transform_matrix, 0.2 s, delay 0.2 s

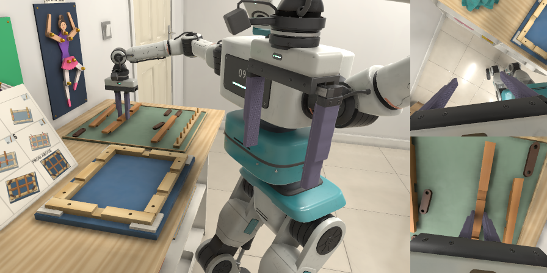R 301 -667 32, 0 0 -100, 78 -62 0, 23. L 301 322 313, 0 0 -100, 0 -100 0, 128. Base. Camera 602 649 537, -43 -80 -41, -89 46 3
right matrix: 0.621 0.784 -0.002 0.301 0.784 -0.621 0.001 -0.667 0.000 -0.002 -1.000 0.032; gripper: 0.023
left matrix: 1.000 0.002 0.001 0.301 0.002 -1.000 0.000 0.322 0.001 0.000 -1.000 0.313; gripper: 0.128
base: 0.000 0.000 0.000

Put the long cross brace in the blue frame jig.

right matrix: 0.621 0.784 -0.001 0.284 0.784 -0.621 0.001 -0.613 0.000 -0.001 -1.000 0.073; gripper: 0.000
left matrix: 1.000 0.002 0.001 0.300 0.002 -1.000 0.000 0.322 0.001 0.000 -1.000 0.313
